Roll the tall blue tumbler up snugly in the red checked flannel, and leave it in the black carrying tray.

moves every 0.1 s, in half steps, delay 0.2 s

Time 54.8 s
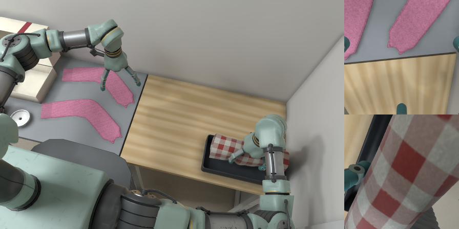C561 R583724335499600500478500402107t500448647i555535646m444536646e573673265 L455707412500600500481500598142t500582646i571459646m429459646e388647387

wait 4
R496496497
R496496499
hold
R496496499
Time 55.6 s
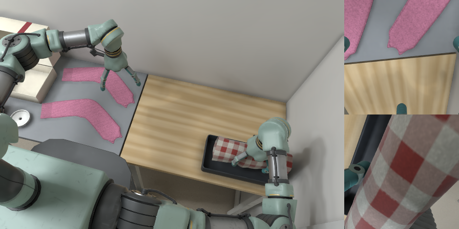C561 R584724334500600500478500402107t500448647i555535646m444536646e573673264 L455707412500600500481500598142t500582646i571459646m429459646e388647387

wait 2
R497504493
R495516491
R495534489
R495548491e482544501
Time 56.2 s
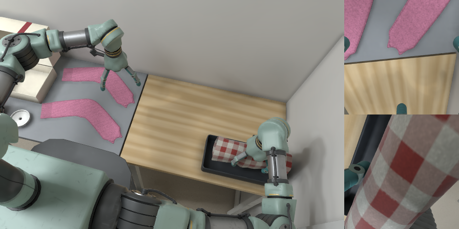C561 R584725334500600500478500402107t500448647i555535646m444536646e573674264 L455707412500600500481500598142t500582646i571459646m429459646e388647387

R497554495
R496556497
R498548498
R498540498
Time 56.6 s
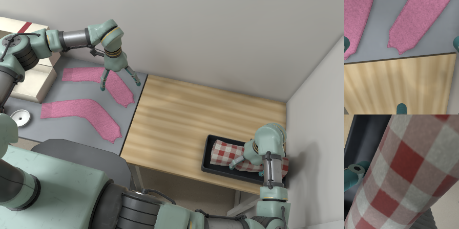C561 R584734333500600500478500402107t500447647i555535646m444536646e570680264 L455707412500600500481500598142t500582646i571459646m429459646e388647387

R498528498
R496522497
R496512497
hold
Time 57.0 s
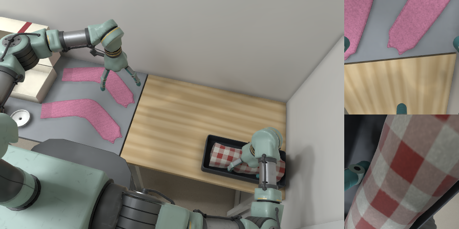C561 R584740333500600500478500402107t500448647i555535646m444536646e568684264 L455707412500600500481500598142t500582646i571459646m429459646e388647387

hold
hold
hold
hold
